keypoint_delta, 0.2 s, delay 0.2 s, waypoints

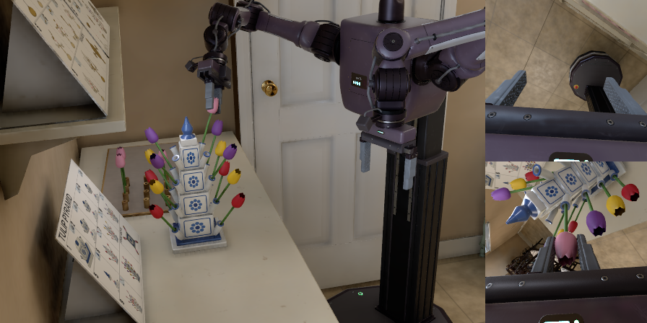R -103 500 1545, -6 77 -63, 44 59 68, 29. L 292 554 1178, 0 100 0, -60 0 80, 110. Base. Camera 852, -2 40 92, 100 5 0

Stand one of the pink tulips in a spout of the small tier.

R499503498493490488509510513 L500500500 B501500500
